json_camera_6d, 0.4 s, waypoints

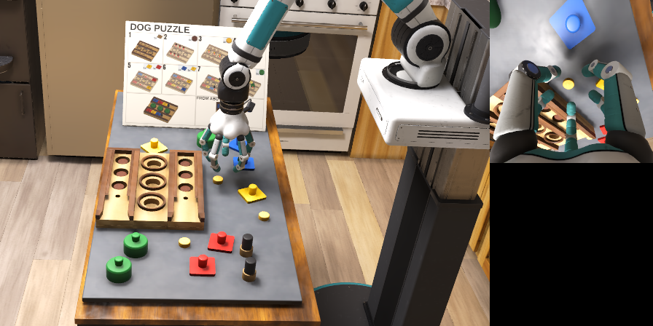R -48 -8 1770, -10 84 54, 7 55 -83, 65, tips 0 -40 147, 39 -13 147, 24 32 147, -24 33 147, -38 -13 147. Base. Camera 1033, 9 -84 -54
{"arm": {"position": [-0.048, -0.008, 1.770], "rotation": [0.993, 0.042, 0.114, 0.073, 0.546, -0.835], "gripper": 0.065, "thumb": [0.000, -0.040, 0.147], "index": [0.039, -0.013, 0.147], "middle": [0.024, 0.032, 0.147], "ring": [-0.024, 0.033, 0.147], "little": [-0.038, -0.013, 0.147]}, "base": [0.000, 0.000, 0.000]}

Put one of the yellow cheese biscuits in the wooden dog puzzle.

{"arm": {"position": [-0.041, 0.018, 1.784], "rotation": [0.993, 0.038, 0.114, 0.076, 0.545, -0.835], "gripper": 0.065, "thumb": [0.000, -0.040, 0.147], "index": [0.039, -0.013, 0.146], "middle": [0.024, 0.032, 0.147], "ring": [-0.024, 0.032, 0.147], "little": [-0.038, -0.012, 0.147]}, "base": [0.000, 0.000, 0.000]}
